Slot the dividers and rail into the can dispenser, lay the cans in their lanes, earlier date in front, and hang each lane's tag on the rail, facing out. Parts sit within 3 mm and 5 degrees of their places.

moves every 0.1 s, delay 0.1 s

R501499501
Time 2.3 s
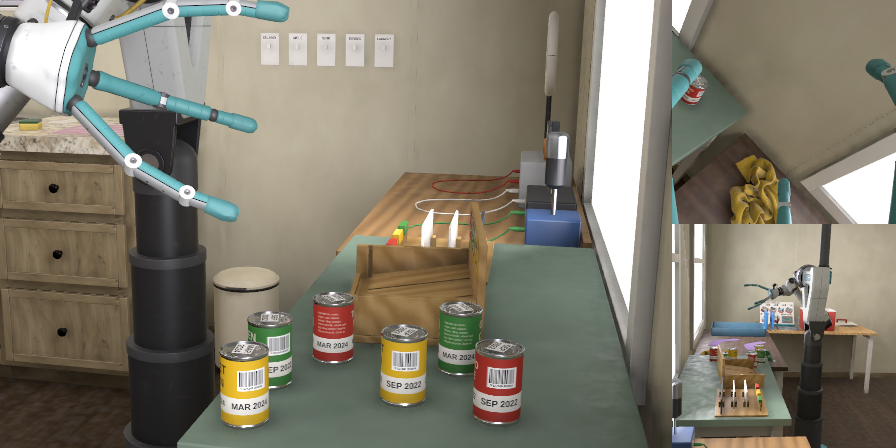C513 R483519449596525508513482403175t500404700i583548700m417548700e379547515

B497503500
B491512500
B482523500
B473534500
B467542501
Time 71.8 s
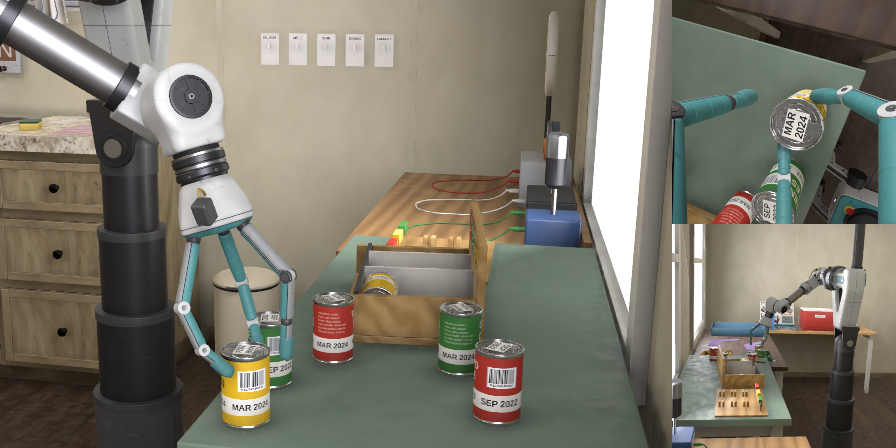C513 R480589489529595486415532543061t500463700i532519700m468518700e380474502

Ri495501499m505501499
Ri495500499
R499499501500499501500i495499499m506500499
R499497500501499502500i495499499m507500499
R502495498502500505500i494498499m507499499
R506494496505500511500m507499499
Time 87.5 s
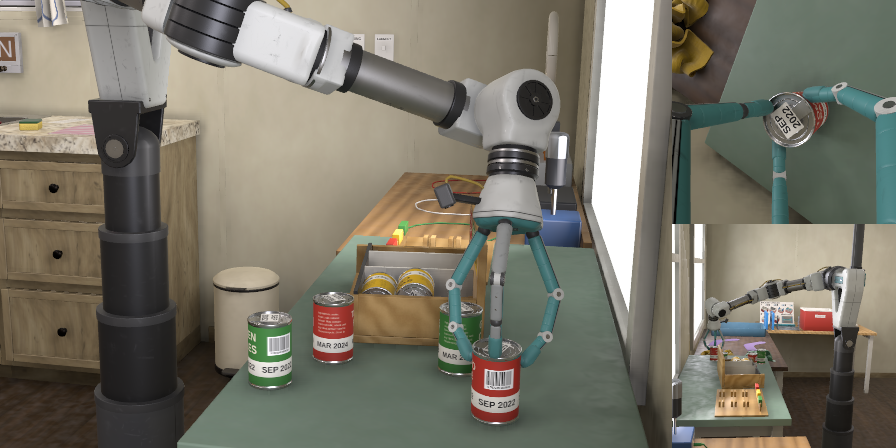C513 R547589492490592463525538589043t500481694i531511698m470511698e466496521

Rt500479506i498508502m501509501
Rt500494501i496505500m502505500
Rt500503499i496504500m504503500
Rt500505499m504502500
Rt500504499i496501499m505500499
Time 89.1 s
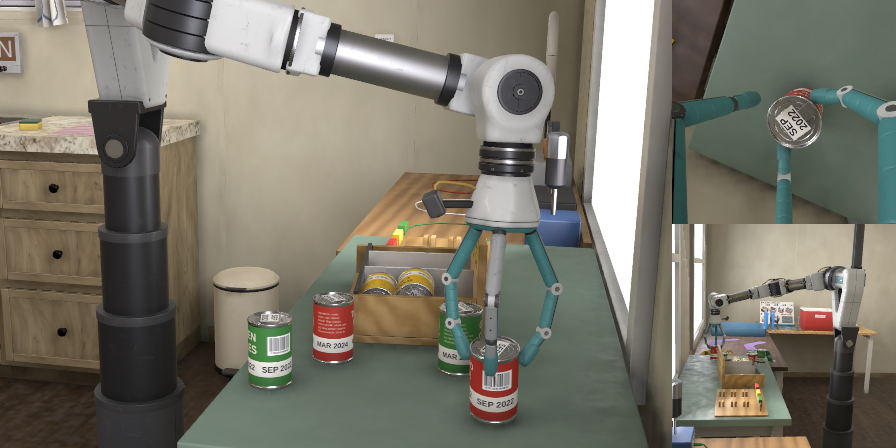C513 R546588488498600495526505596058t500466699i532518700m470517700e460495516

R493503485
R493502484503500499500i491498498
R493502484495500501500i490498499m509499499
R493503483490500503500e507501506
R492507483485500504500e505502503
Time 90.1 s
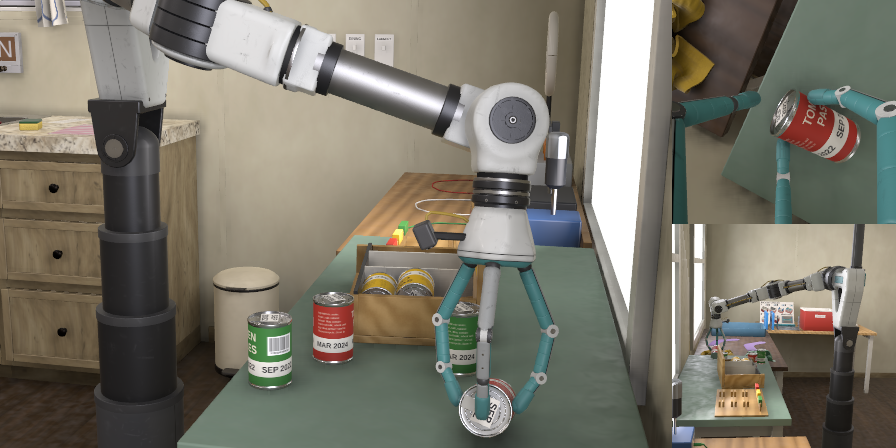C513 R542595472494597478526523594057t500466699i531517700m470517700e462497518

R497511497485500504500m511499498
R497508499489500503500t500497500i492501498m508501498
R497504500t500491500i498504499m502504499
R497503499497500501500t500488500i502507499m497507499
R497502498i504507500m496507500
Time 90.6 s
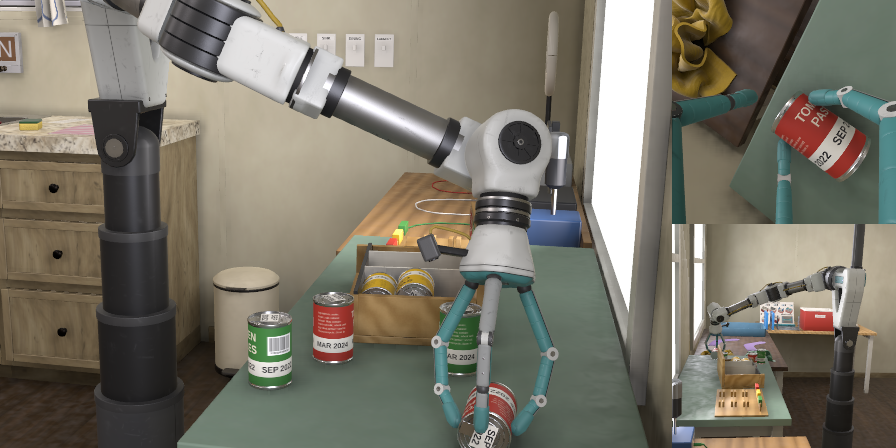C513 R541599469489592461524540588063t500460699i531519699m469519699e464501521

R498500499i505506500m495505500
Ri506502500m495502500
R498497502i505499501m495499501
R500497509i504498501m496498501
R503498516499500500500
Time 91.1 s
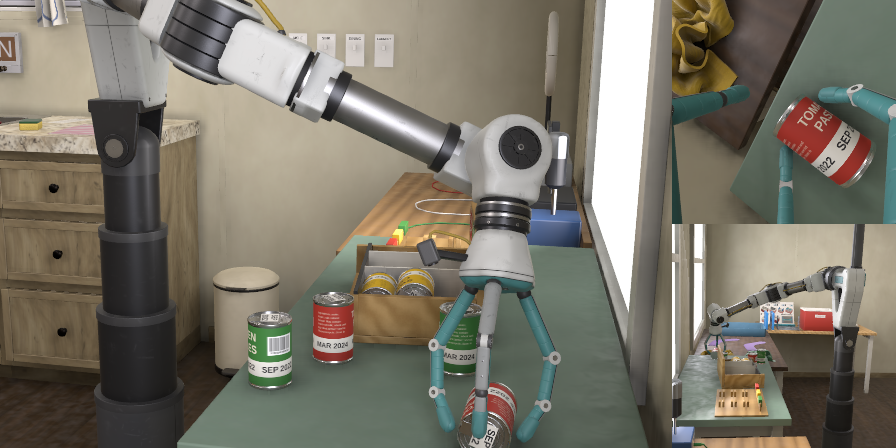C513 R541600468489591461524541588080t500454699i539524699m461524699e465501522

R505499522
R505499522498500500500
R502499516
hold
hold
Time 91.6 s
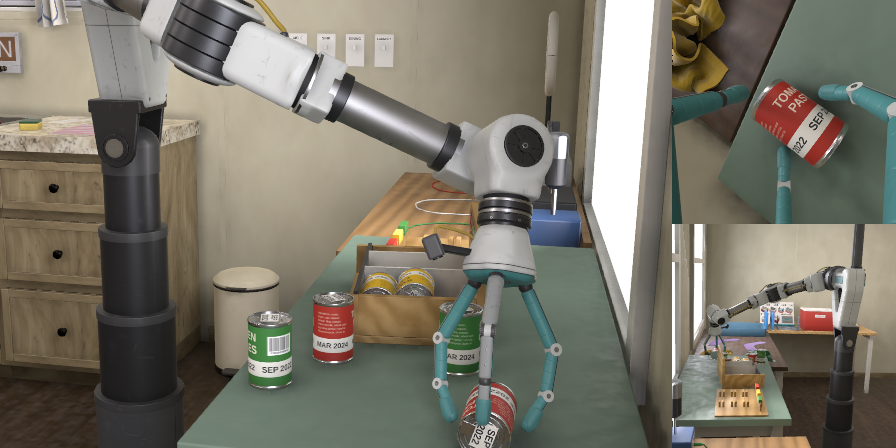C513 R543600475489591459524542587081t500454699i540523700m460523700e465502522

hold
R499498502t500503500i498498500m502499500
Rt500508500i493496500m507496500
Rt500512500i490494500m510494500
Rt500512500i489494500m510494500
Rt500512500i489494500m511494500
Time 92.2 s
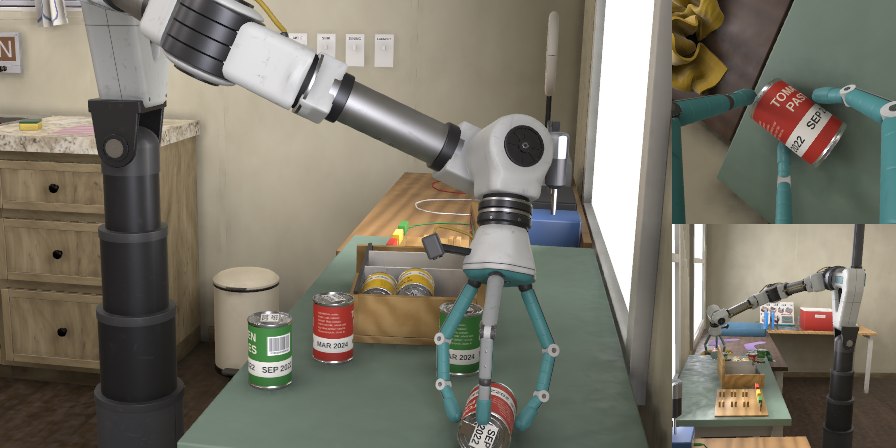C513 R543600476489591459524542587063t500463699i533519700m467519700e465502522

Rt500502499i496498499m504498499
Rt500507498i488493497m512493497
Rt500513496i480489494m520489494
Rt500516496i477488493m523488493
Ri478489494m522489494
hold
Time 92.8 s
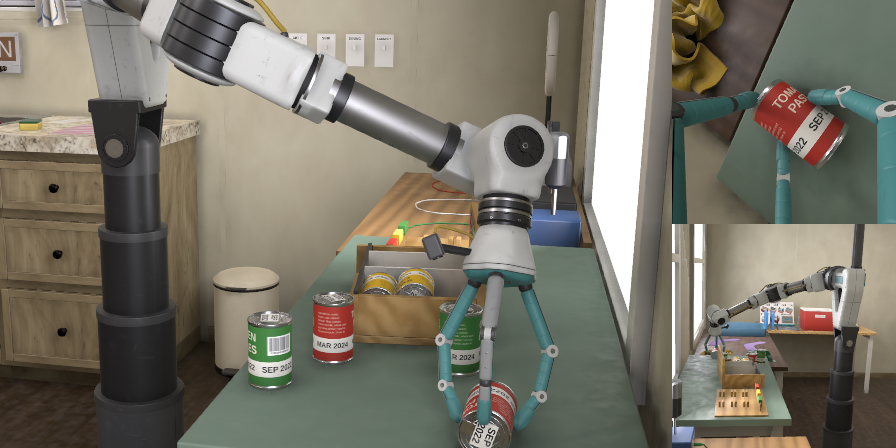C513 R543600476489591459524542587056t500467699i530517699m469517699e465502522

Rm522489494
Ri478490494
hold
R499497501
R499488502500502499500
R499478502501504498500
R498466505501510495500i477489494m523490494e494484490
R497459509502515493500
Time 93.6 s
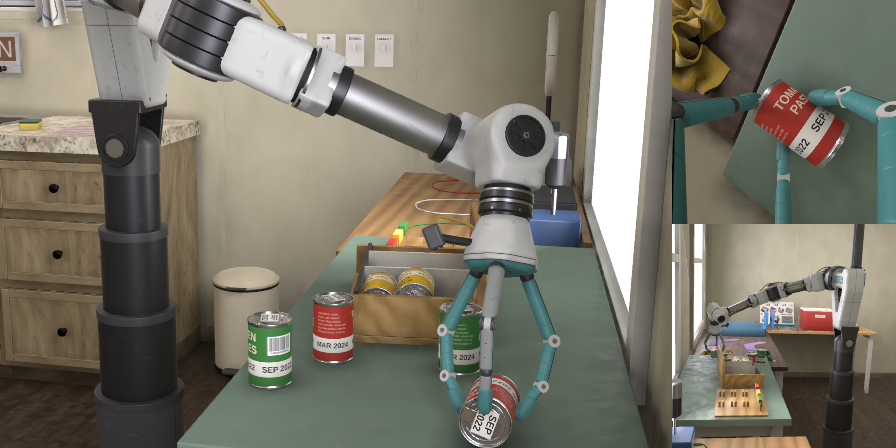C513 R543596476489591460527541587055t500469698i530517699m469517699e464500521

R497458516503519491500
R496460521504521491500
R496464526504521492500t500512498i476490494m524490494
R496467531504521492500
R496471535504521492500
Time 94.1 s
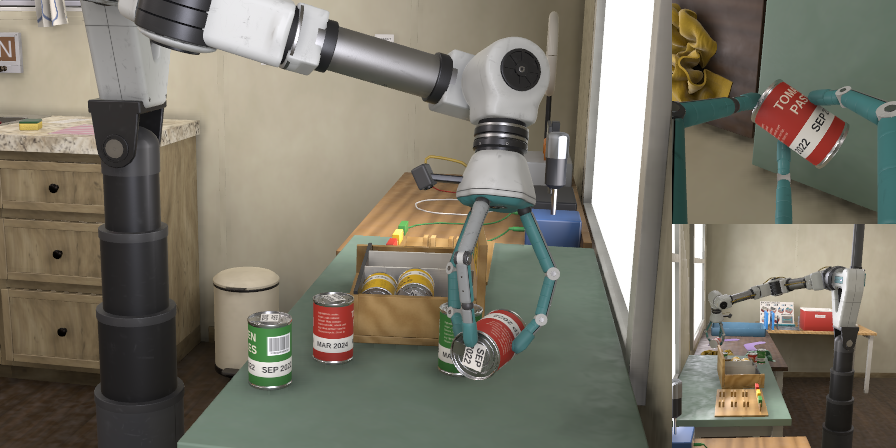C513 R542580484490594468556532576055t500469698i530517699m470517699e458492515

R495474536504521493500
R495477538505521493500e494492495
R495480539505522494500t500511498i476491494m524490494
R495482540505522494500
R496484541505522494500
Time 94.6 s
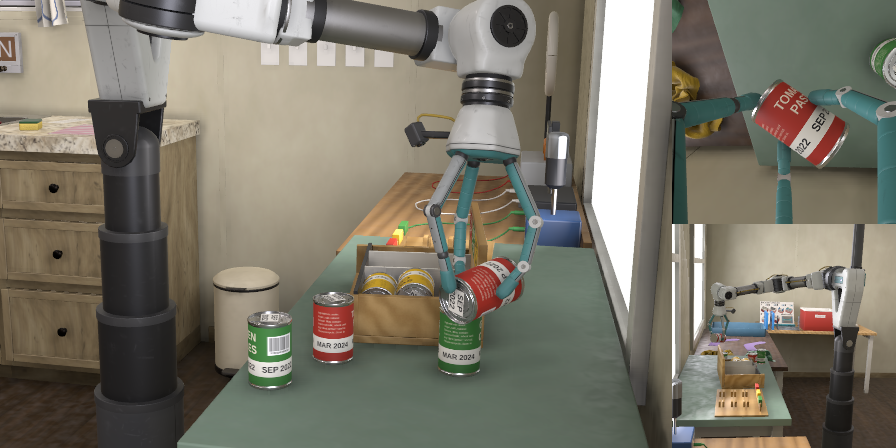C513 R540570500492597477581520555055t500469698i530517700m470518699e454489511

R495485542505522495500
R495486542505522495500i475492493m525491493
R495488542505522496500
R495489542505522496500m524492494
R495490542505522496500e501499500
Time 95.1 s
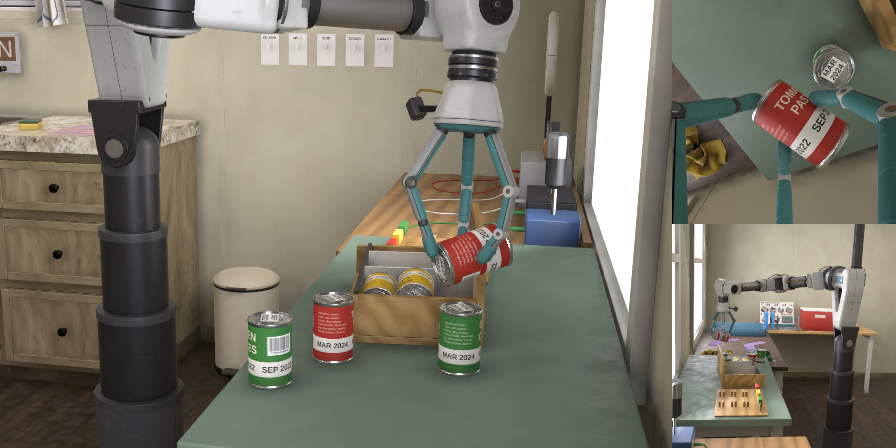C513 R538565519494599486596510526055t500469698i530518699m470518699e452488511

R495491542505522497500e500499500
R495491542505522497500e500499500
R495492543505522497500
R495493543505522498500
R495494543505522498500
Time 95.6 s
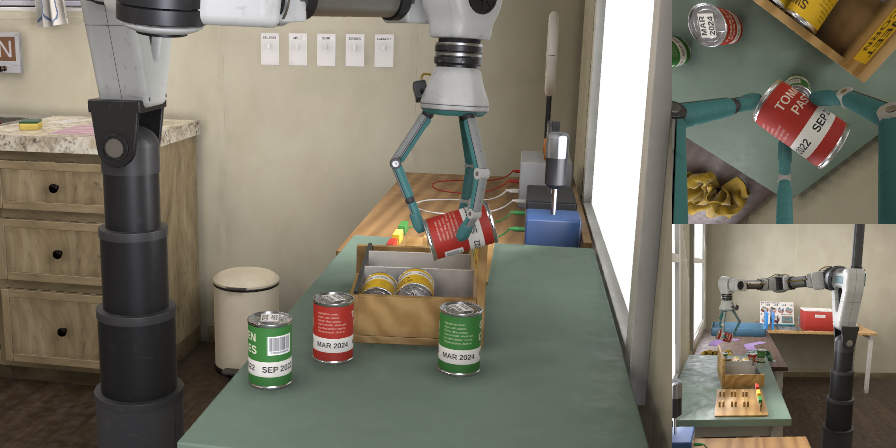C513 R536562538495600495600504493055t500470698i530518699m470519699e453488511

R495494543506522499500
R495494543506522499500t500509499i475492494
R495495543506522499500
R495496543505522500500
R495496543506523500500e505502503
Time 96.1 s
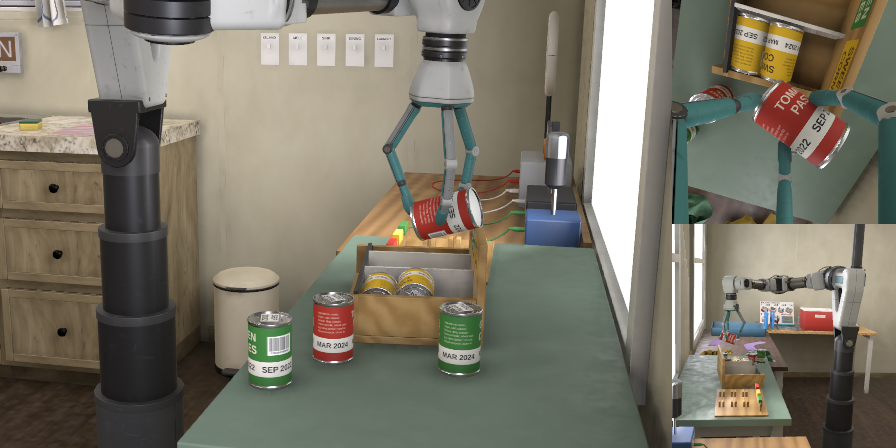C513 R535560557497600505592505461056t500469699i530518700m470519699e454490512

R495496543506523501500
R495496543506522501500
R494498543506522501500
R495499543506522502500
R495499542506522502500t500508498i475492493m525492494
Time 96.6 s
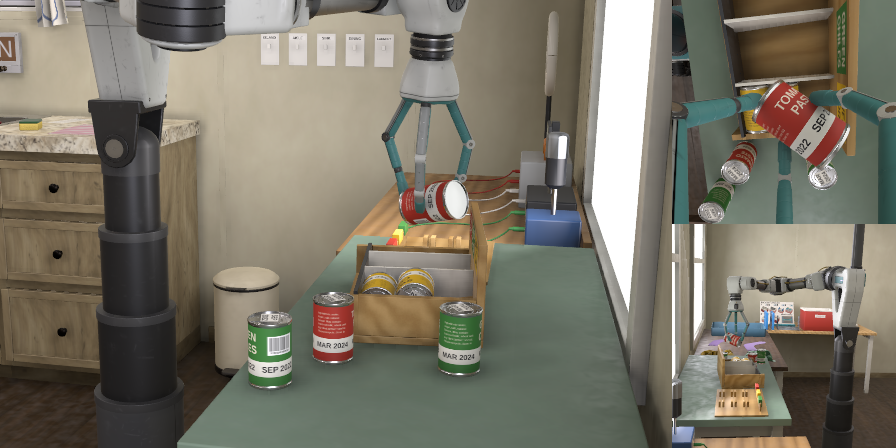C513 R532560576499599514573511433056t500469699i530519700m469519699e457492514

R495499543506522503500
R495501543506522503500
R495502543506521503500
R495503543507521504500e507508507
R495505542507521504500
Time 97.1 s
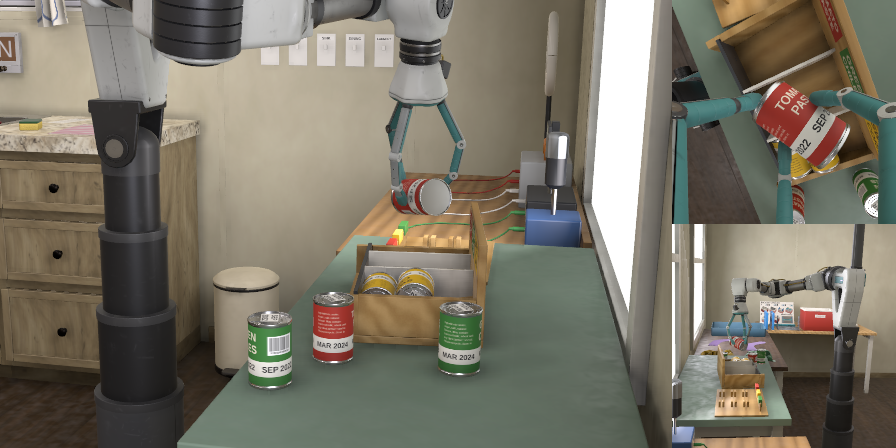C513 R531561595500597524546521414056t500470698i530519699m469519699e461496518

R495507542507522505500
R495511541506521505500
R495514540506521505500i475493493m525493493
R495520536507521506500
R496524530507520506500
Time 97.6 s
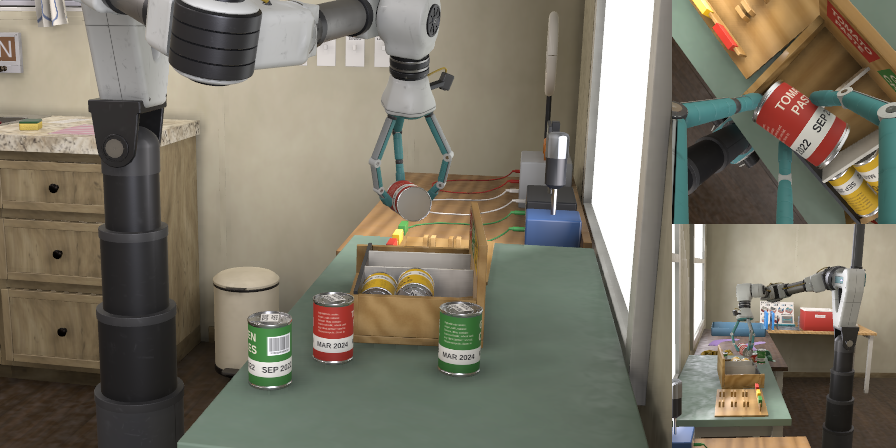C513 R529566613502595533515532406056t500470698i530519699m469519699e465502522

R497525520506517505500t500506499
R498522512504513504500
R498513506502508502500
R499505503501504501500i474492493
hold
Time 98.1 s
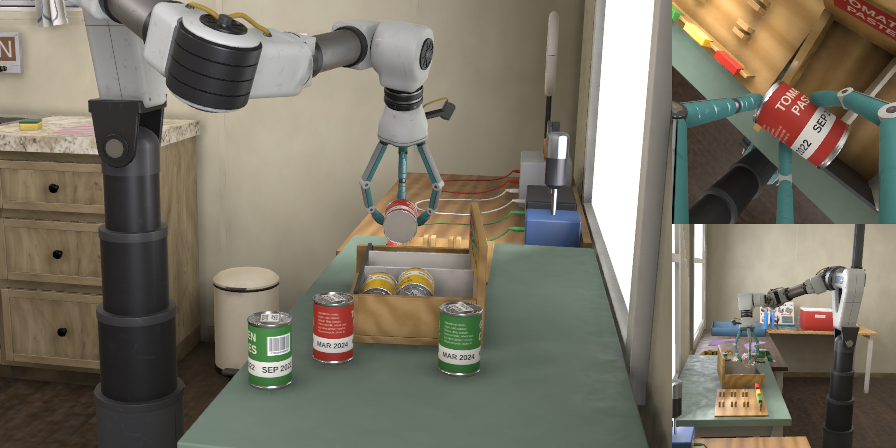C513 R528575621503592539492539408056t500470698i530519699m469519699e464510525

Rm526493493
hold
R499500501
R502506502498500500500
R505513503496501500500
R506520504e506505507
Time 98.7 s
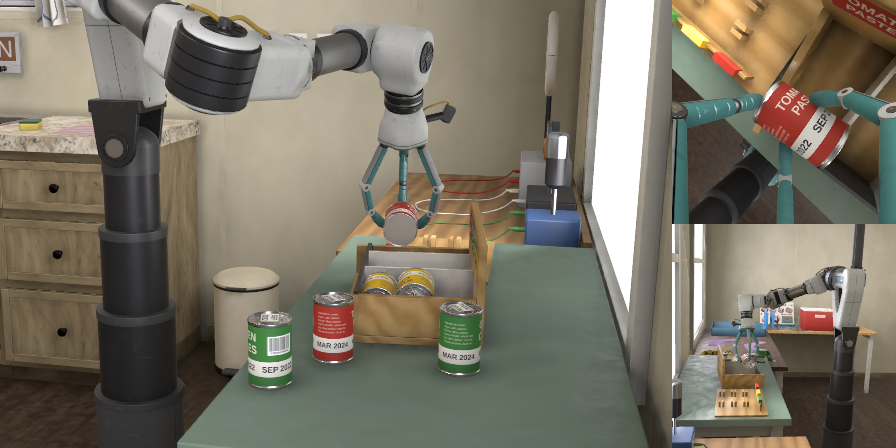C513 R528577621503592538491538408056t500470698i530519699m469520699e464510525

R505524502
R503525500
R501525499
R501522499501500499500
R500518500
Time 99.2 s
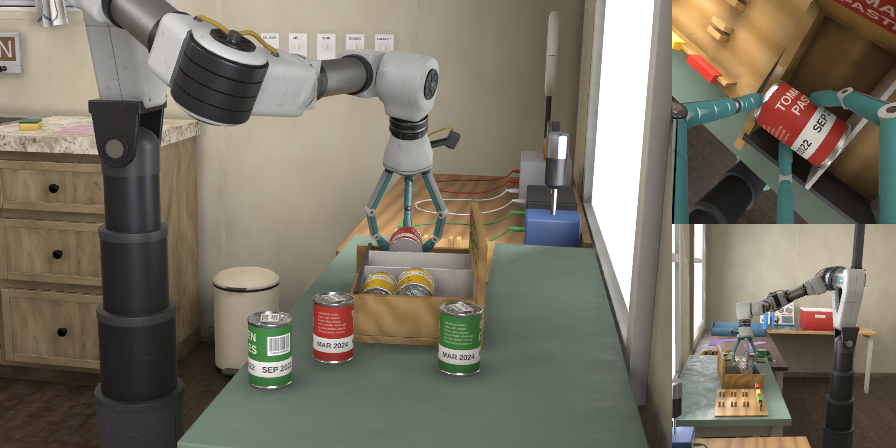C513 R530588621503593536491536407056t500470698i530519699m469520699e465514528

R500510500t500505499
hold
R499500501
hold
hold
hold
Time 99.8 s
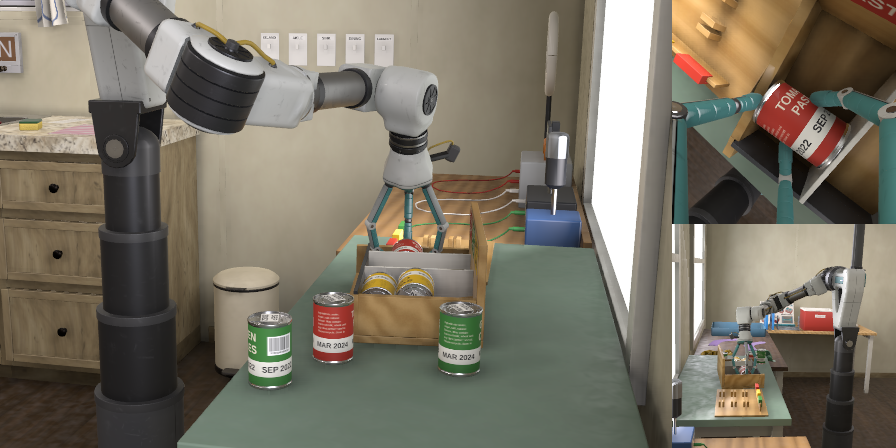C513 R531592621504593537491537408056t500470698i530519699m469520699e464517529

R499498502500500500500t500504500i480494496m520494496
Rt500501500i493498499m507498499
R500498503t500499500i501500500m499500500
R500498503i501501500m499501500
Rt500498500i501501500m499501500
R498498502t500497500i501501500m499501500
R493498502t500492500i505502500m496502500
R488498502t500491501i505502500m495502500
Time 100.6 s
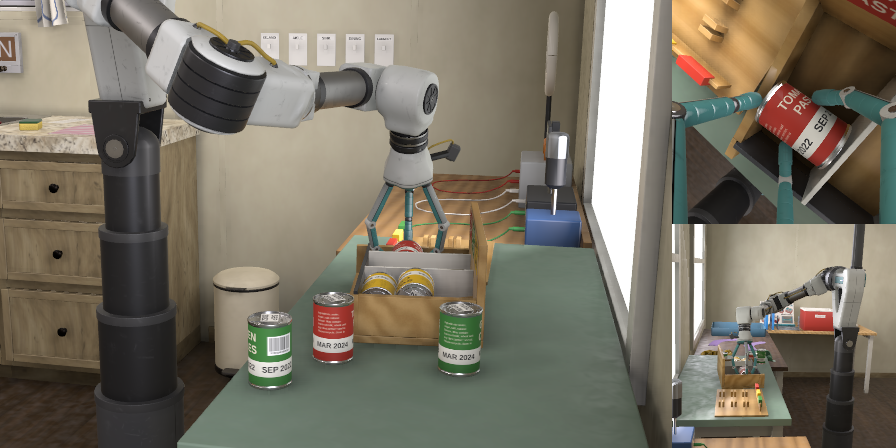C513 R531592622504593537491537408062t500467699i533521700m467521700e465517529

R489499502i503501500m496501500
Ri501499500m499499500
Rt500499500i500499500
Rm495500500
Rm494500500
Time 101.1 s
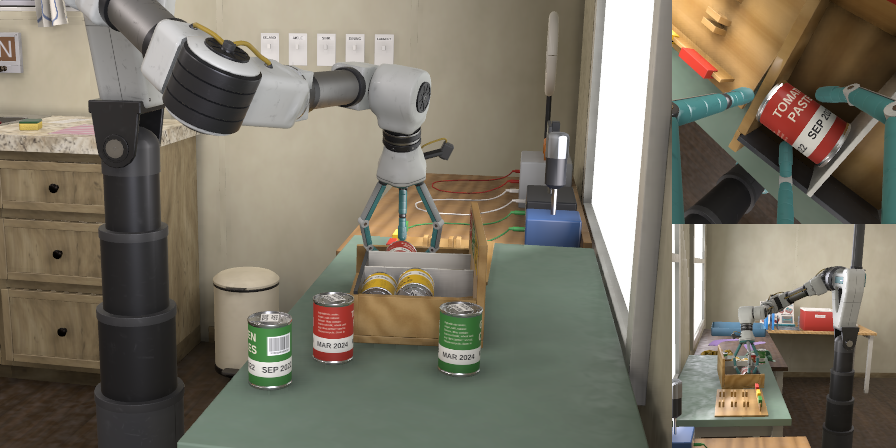C513 R528591622504593537491537408070t500458700i537522700m467521699e463517528

R497498502m493500500
R497489503m492500501
R496479503t500498500i501501500m489502501
R496470501500498499500t500497500i502501500m489503501
R496468497499495498500t500497500m492503500e501482491
R493473488497489497500m501501500
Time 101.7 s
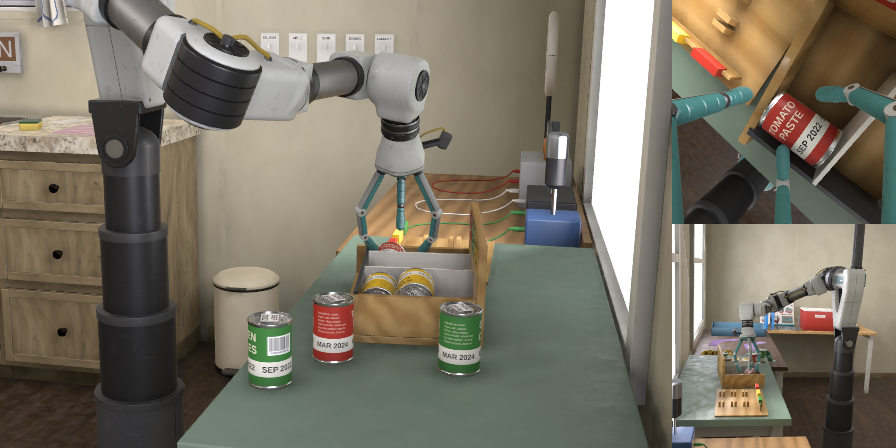C513 R527586622504593537492537408078t500456699i538522700m458522700e463515527

R490481480495483495500m505500500
R486487475494479494500
R485491473494478494500
R485493473494478495500
R486494472494478495500
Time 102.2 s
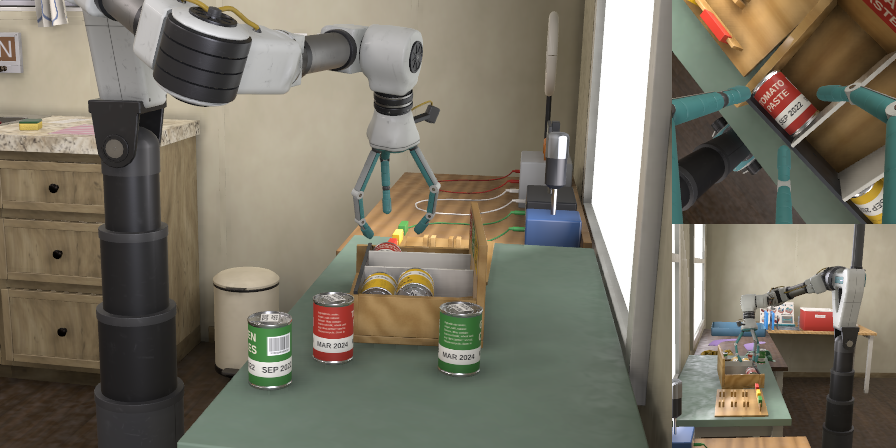C513 R523577613503595532517531406078t500455699i539523700m460523700e461507521

R486494472494478496500
R485495472494478496500
R485496472494478496500
R485496472494478496500
R485496472495478497500
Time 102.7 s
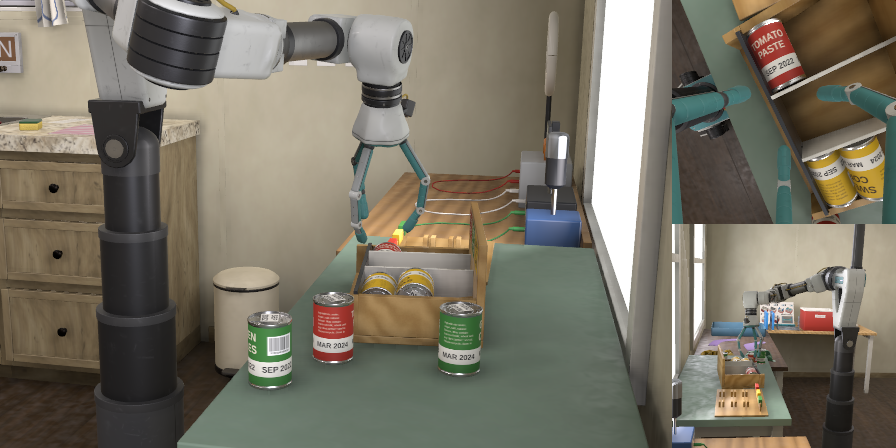C513 R517576599500597524550521416078t500455699i539523700m460523700e455502515

R485496472495478497500e482486487
R485497472495478498500e483486488
R485497472495477498500
R485497472495477498500
R485498472495477499500
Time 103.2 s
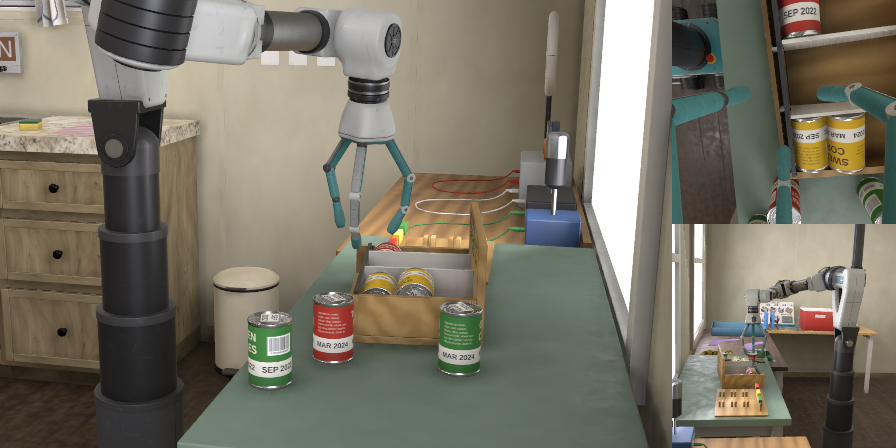C513 R511575586498599516576512436078t500455699i539523700m460523700e447497510

R484498472495478499500
R485498472495478499500
R485498472495477499500
R485498472495477500500
R485497472495477501500
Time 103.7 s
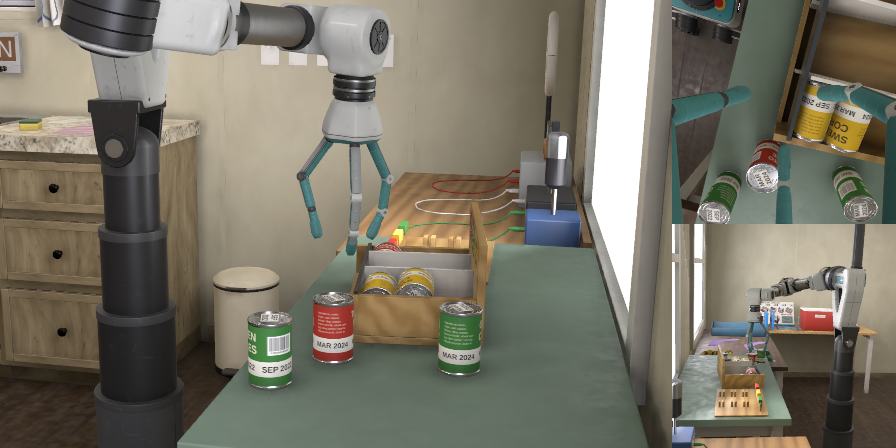C513 R505574572496600508594507466078t500455699i539523700m460523700e439493505

R485497473496477501500
R485498472496477501500
R485498472496478501500
R485499472496478502500
R485499472496477502500
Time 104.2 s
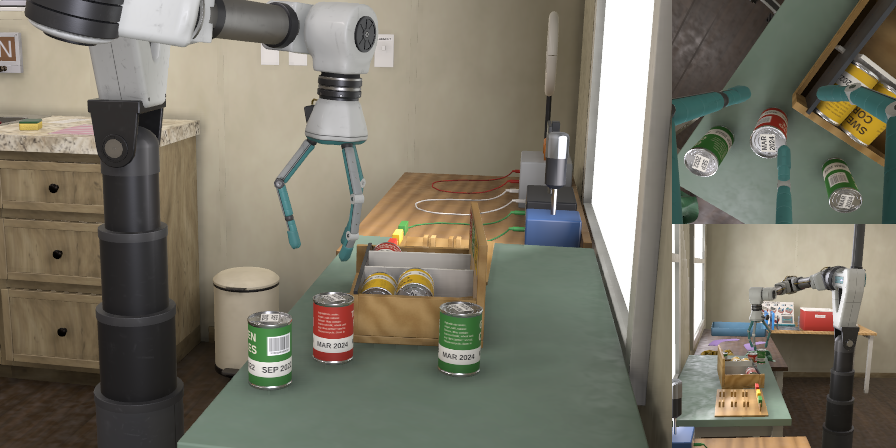C513 R498574558494600500600506500078t500455699i539523700m460523700e431490502

R485499472496477503500
R485499472496477503500
R485499472496478503500
R485499472496477503500
R485500472496477504500
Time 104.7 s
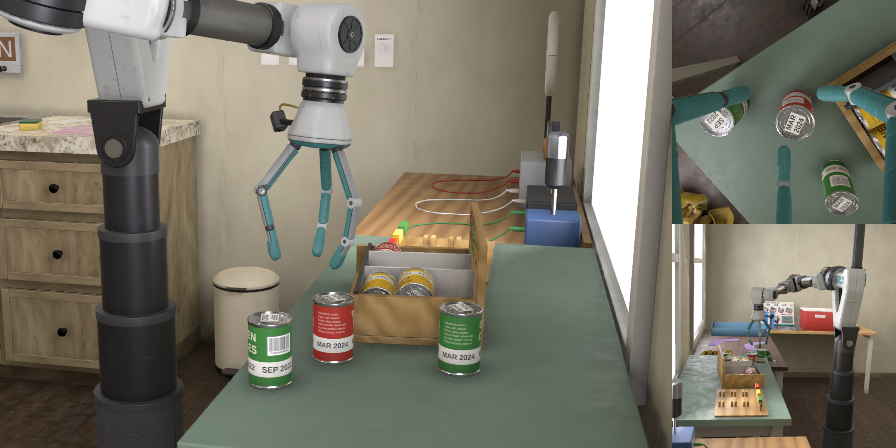C513 R492574544491599492594511534078t500455699i539523700m460523700e423487500

R485500472496477504500
R485501472497478505500
R485501472497478505500
R485502472497478505500
R485502473497478506500
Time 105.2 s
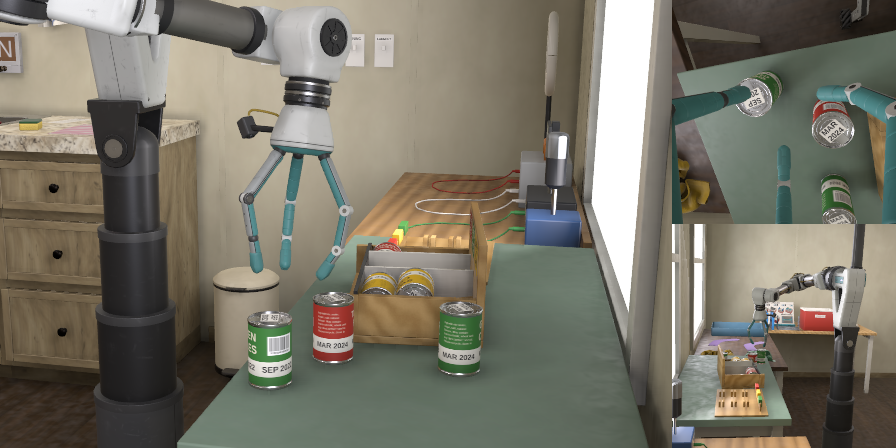C513 R486575531489598484576519563078t500455699i539523700m460523700e415485499

R485504473497478506500
R486506474497479506500
R489508479498482505500
R492509486498486504500
R495506493499491503500
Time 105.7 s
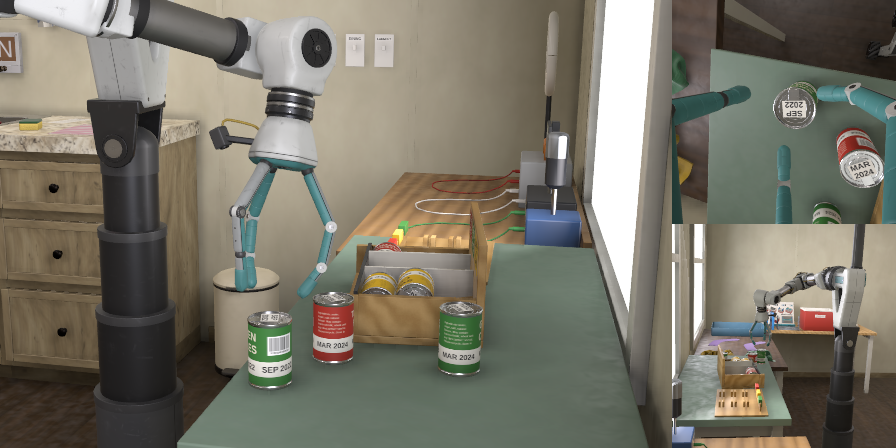C513 R480577518487596476550527582078t500455699i539523700m460523700e409483498

hold
hold
hold
R500510502499500500500
R501521502498500499500
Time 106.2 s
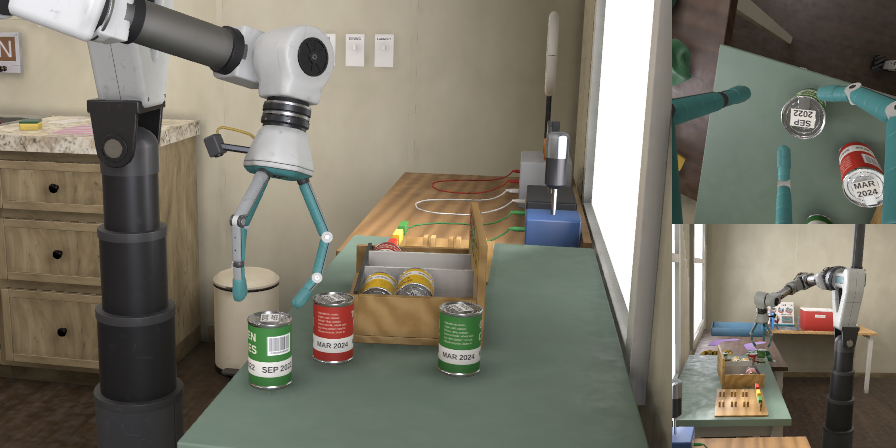C513 R479579516487596475542529586078t500455699i539523700m460523700e408483498

R500527502
R500525501
R499516501e503501500
hold
R499501501500500500500
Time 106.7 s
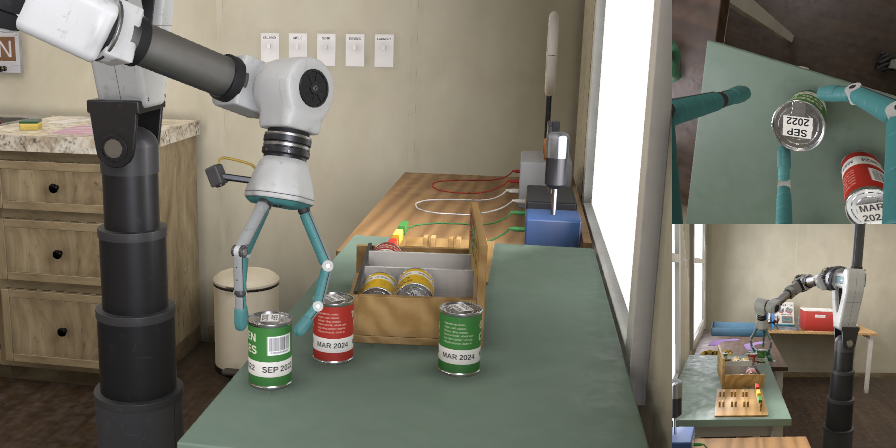C513 R479589516487595473542530585078t500455699i539523700m460523700e411486499

Rt500503500i498498500m503498499
Rt500508500i493496500m508496499
Rt500501500i498499500m502499500
Rt500510498i487493497m512493498
Rt500502500i498499500m502499500
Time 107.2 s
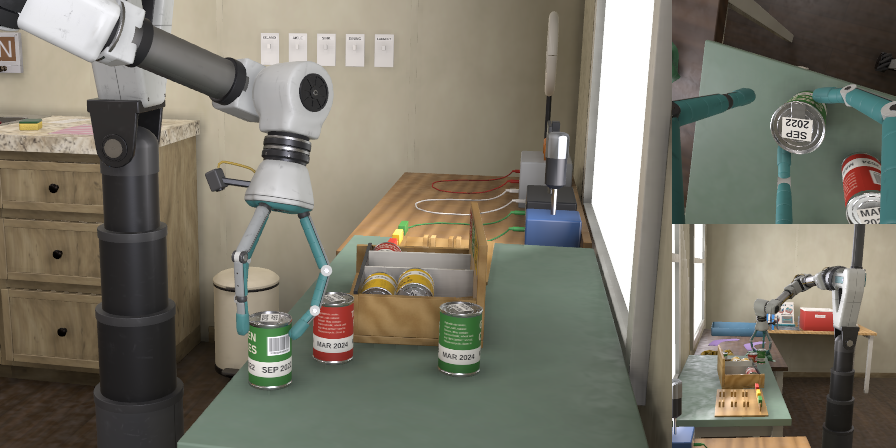C513 R479589516487595473542530585067t500460700i534520700m465520699e412486499

Rt500504500i496498500m500500501
Rt500505500i491496499m509495499
Rt500519496i476486493m525486493
Rt500528492i463479487m539478486
R500498501t500495502i499503501m503502501
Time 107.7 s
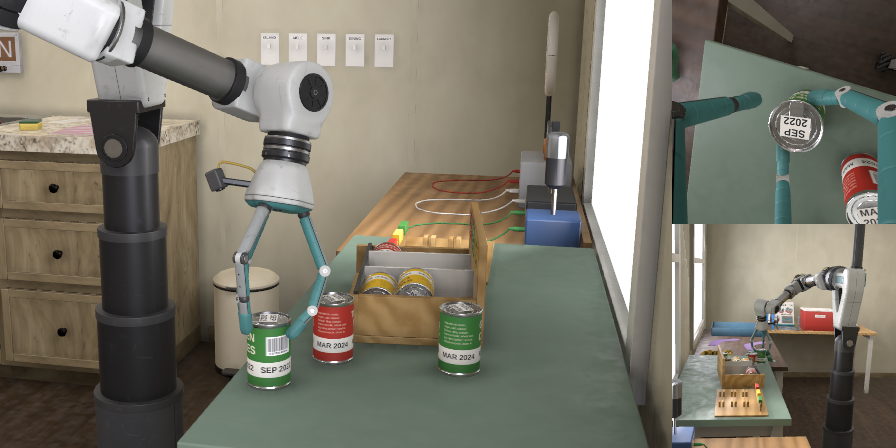C513 R479589516487595473542530586052t500471698i530514699m468515699e412486499

Rt500485504i500507501m502506501
Rt500483504i500508501m502507501
Rt500495501i498506500m504504500
Rt500501500i497504500
Ri496503500m505501499
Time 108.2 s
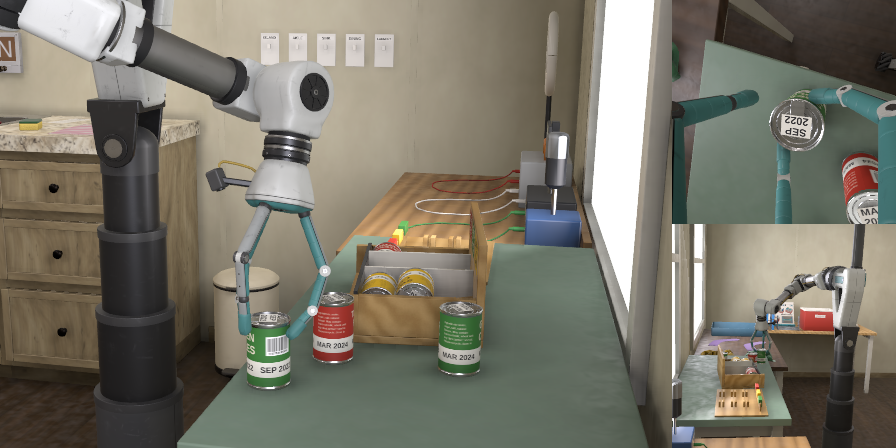C513 R479589515487595473542530585061t500463700i532518700m468518700e412486499

hold
Ri495500500m506500499
Rm506499499
Ri495499500m507498499
Ri495498499
Ri494498499m508498499
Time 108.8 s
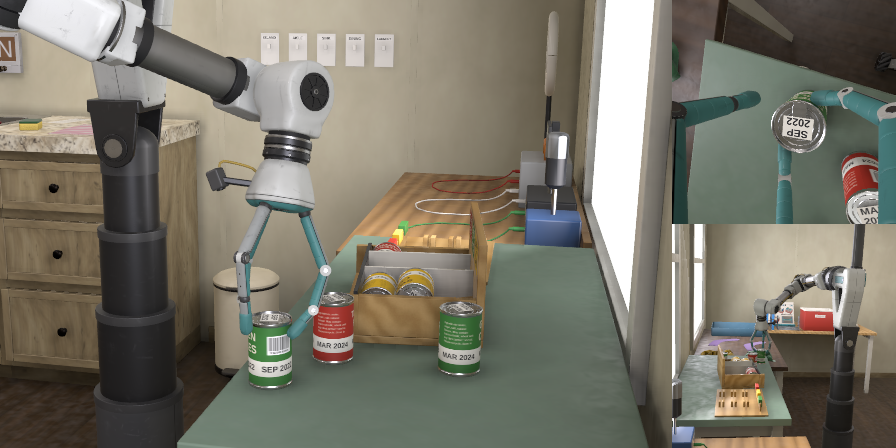C513 R479589516487595473542530586060t500466700i531520700m468519700e412486499

Ri494498499m508497499
Ri494498499m509497499
R499500501i493497499
Rm509497498
Rm509497498
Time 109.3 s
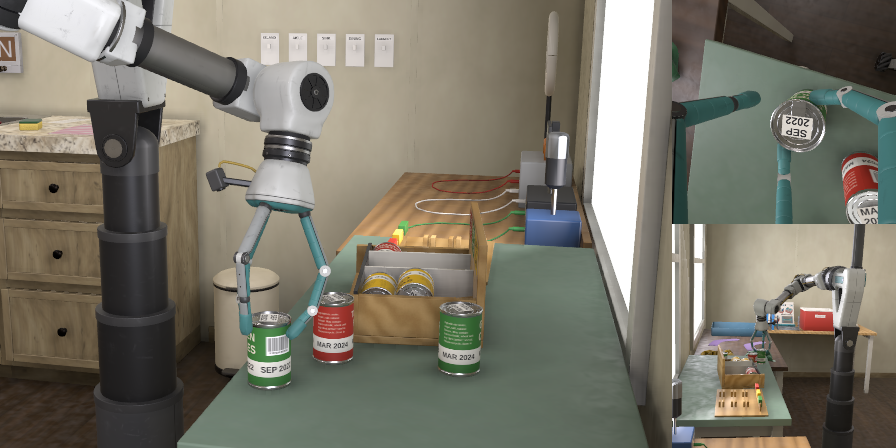C513 R479589516487595473542530586059t500466700i531518700m469518700e412486499

Ri492498499m510497498
hold
Ri491498498
R498497501
R497495501i490498498m511498498
R496494499504500498500
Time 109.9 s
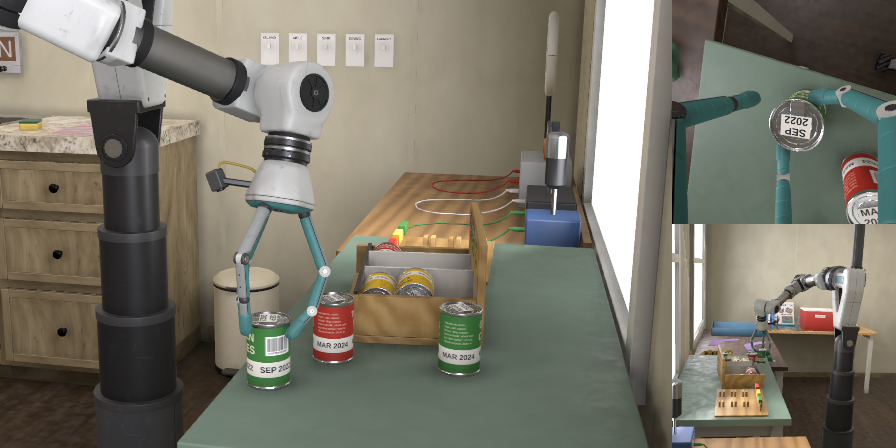C513 R479589516487595473542530586058t500466700i531517700m469517700e412486499

R495493494511500495500
R493494490516500492500i489498498
R491496487519500490500m512497498
R491499486519500489500i488498498
R492502485518500490500
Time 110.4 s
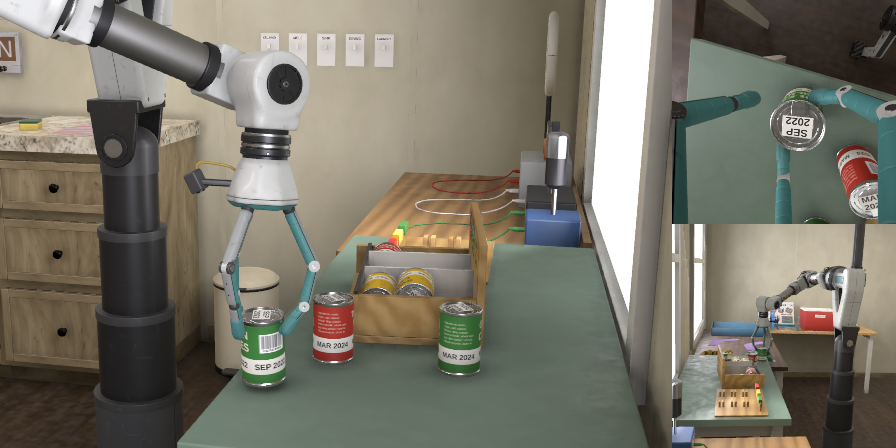C513 R477588513496600492544509589058t500466700i531517700m469517700e400480498

R492503485513500493500
R492502484i487498498m513498498
R491502484499500500500
R491502484493500503500
R489505484488500506500i486498498
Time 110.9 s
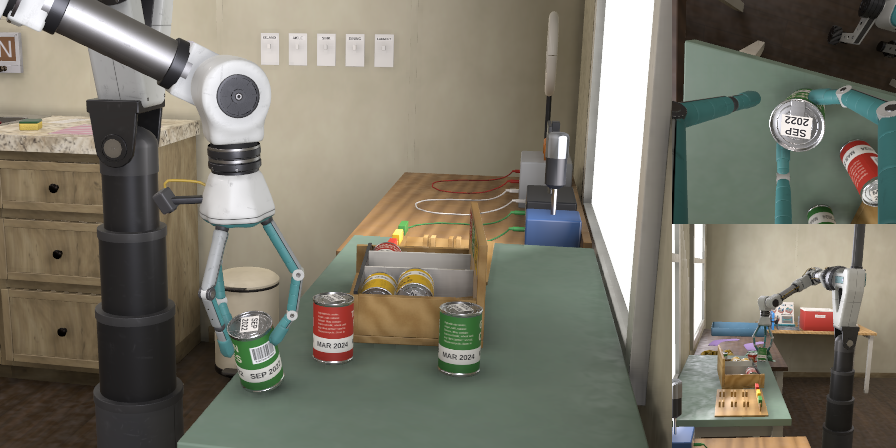C513 R474590506503600505544494590057t500466700i531517700m469517700e391475500

R490508484485500508500m513498498
R490512486483500509500m514498498
R492515488482500509500i486499498
R493517491482500509500i485499498m514500498
R495517493482500509500
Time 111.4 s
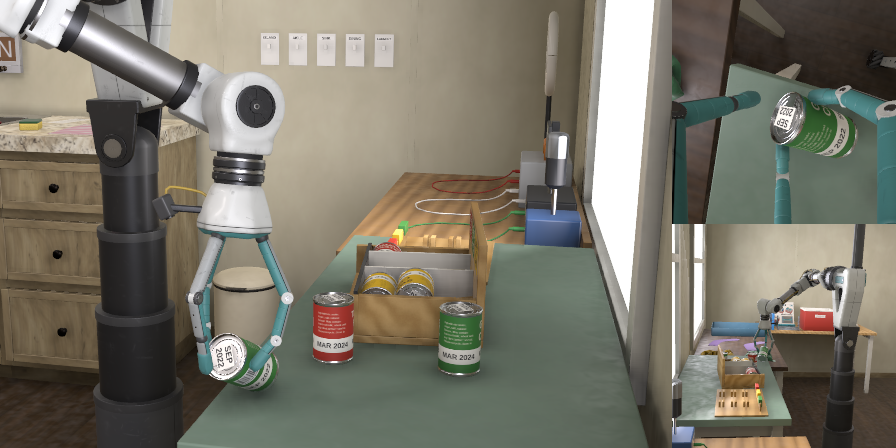C513 R470594498491598483543519588057t500466700i531517700m469516700e395477499

R497514496484500507500m515500497
R498511498487500506500
R499506500492500504500t500495500i489501498m510502498
R498502500t500489500i495505498m504505498
Rt500489500i498506498m501506498
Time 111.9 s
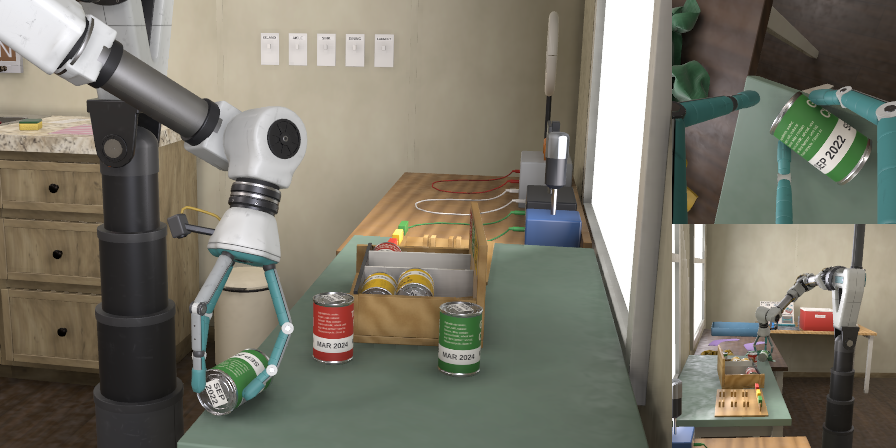C513 R468600494482592464540540582061t500463700i531519700m469519700e405485499

R498498500i500505498m500505498
R499498500i501503499m499503499
R499498500i502502500m498502500
R501498504499500500500i503501500m497501501
R504499511i505500501m494499501
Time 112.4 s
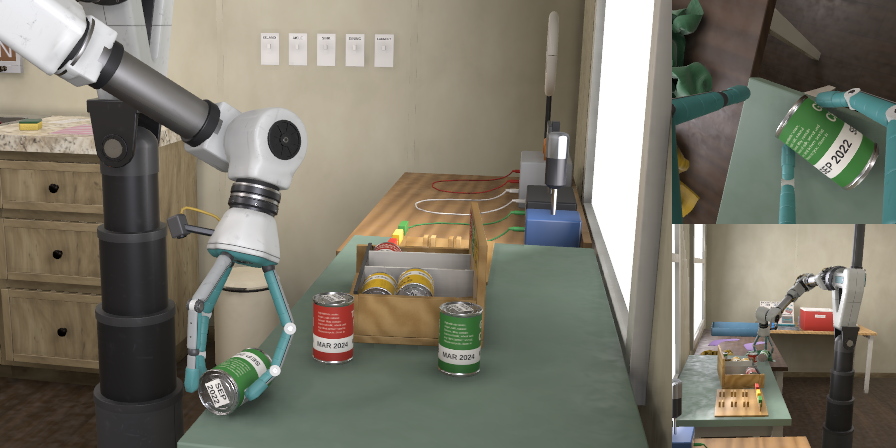C513 R468600494482591464540541582074t500454700i533525698m466525698e405485499

R508499518i506498501m494498501
R510500521499500500500
R508499518
R504499511499500501500i501500500
hold
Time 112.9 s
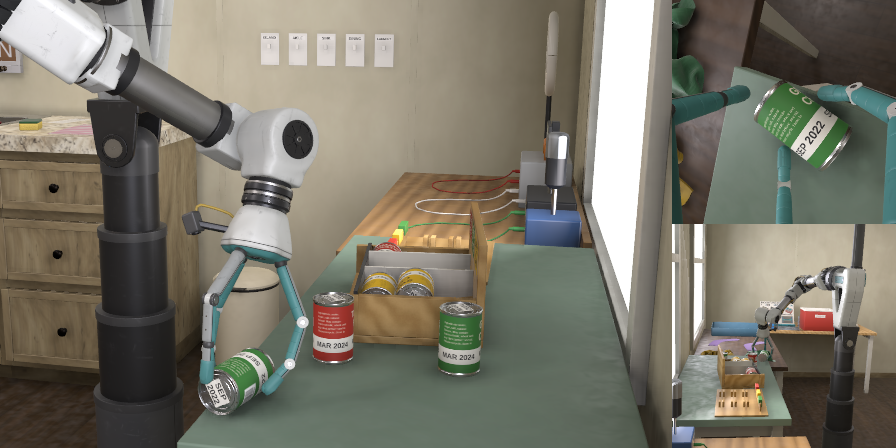C513 R471600500482591462540542581079t500454700i539523699m460523699e410488499

R500499502
hold
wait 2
R499498502
R498498502500499499500t500503500i498498500m502498500
Rt500509500i493496500m507496500
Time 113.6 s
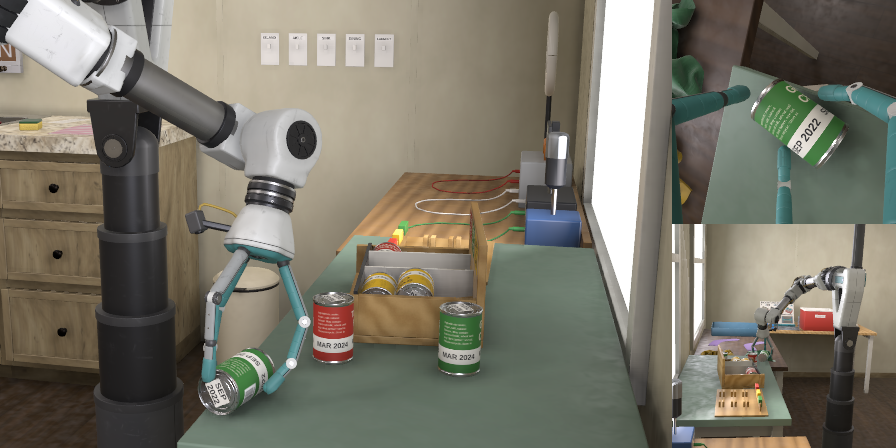C513 R471600501481591462540542581079t500454700i540523699m460523699e411489499

Rt500512500i490494500m510494500
Rt500512500i490494500m510494500
Rt500512500i490494500m510494500
Rt500503499i496498499m504498499
Rt500509497i488494497m512494497
Rt500514495i480490494m520489494
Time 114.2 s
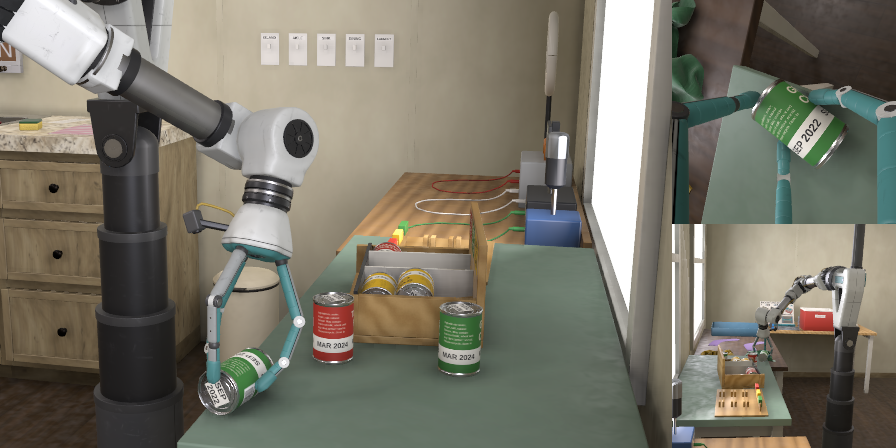C513 R471600501482591462540542582058t500466700i531518700m468518700e410488499

Rt500516496i478488494m523488494
hold
hold
R500489502500502499500i478490494
R500479503500505498500m522489494
R502470505500511495500
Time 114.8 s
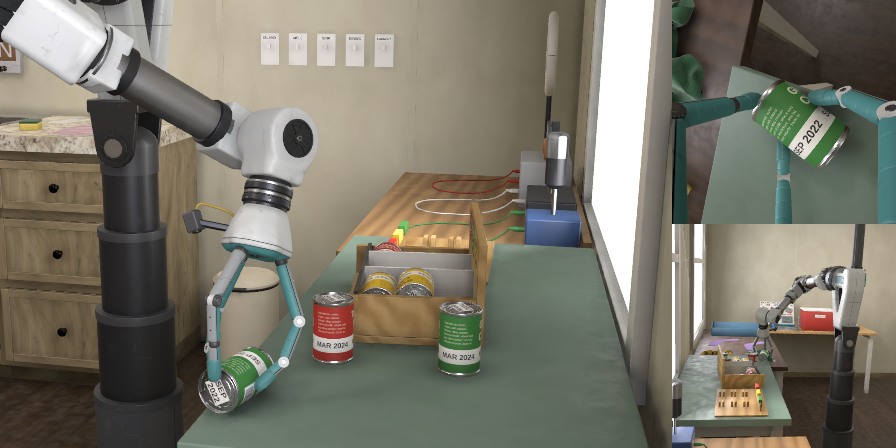C513 R471599501482591462540542582055t500469698i530517699m469517699e410488499

R504466509501516492500t500511498i477489494m523489494
R508467514502520490500
R511469518503521490500m524490494
R514473522503521490500
R515476524503521491500
